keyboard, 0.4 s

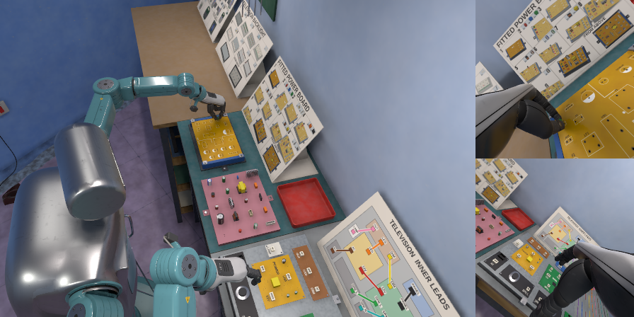R 5 796 296, 0 100 0, 96 0 28, 96, tips 15 -12 123, 21 106 124, 4 106 125. L -51 1013 1085, 7 100 2, -93 8 -36, 0, tips 15 -39 124, 16 -54 125, 7 -45 63. Base. Camera 1916, 3 76 65, 100 -3 0

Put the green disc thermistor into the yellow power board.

L> a1 f5
